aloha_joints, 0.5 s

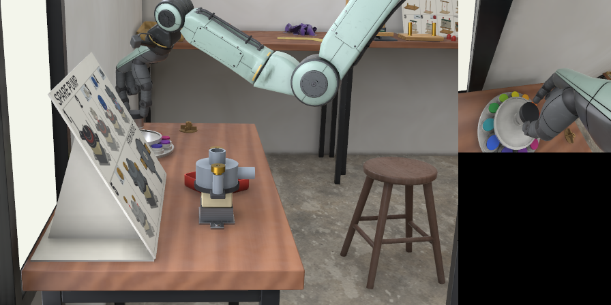R joints 8 24 94 -19 -86 28, 702 -137 107, 0 0 -100, 77 -64 0, 29, tips 19 23 149, 19 89 150, 8 54 75, -13 52 68. Torso joints 647. Base. Camera 331 1424 466, 9 -96 -28, -100 -10 2
[0.140, 0.424, 1.646, -0.325, -1.504, 0.485, 0.25, 0.019, 0.023, 0.149, 0.019, 0.089, 0.150, 0.008, 0.054, 0.075, -0.013, 0.052, 0.068, 0.647, 0.000, 0.000, 0.000]

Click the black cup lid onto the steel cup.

[0.138, 0.403, 1.773, -0.326, -1.605, 0.453, 0.43, 0.019, 0.009, 0.149, 0.019, 0.103, 0.150, 0.007, 0.053, 0.089, -0.013, 0.049, 0.078, 0.647, 0.000, 0.000, 0.000]
